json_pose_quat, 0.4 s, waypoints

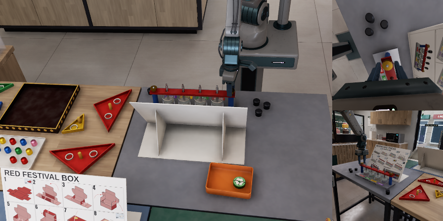R 456 -69 120, 0 0 -100, 99 -15 0, 39. Base. Camera 1677 3 1202, -69 -20 -69, -19 98 -10
{"arm": {"position": [0.456, -0.069, 0.120], "rotation": [0.001, -0.759, -0.651, 0.002], "gripper": 0.039}, "base": [0.000, 0.000, 0.000]}

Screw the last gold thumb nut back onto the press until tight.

{"arm": {"position": [0.455, -0.068, 0.120], "rotation": [0.004, -0.373, -0.928, -0.001]}}
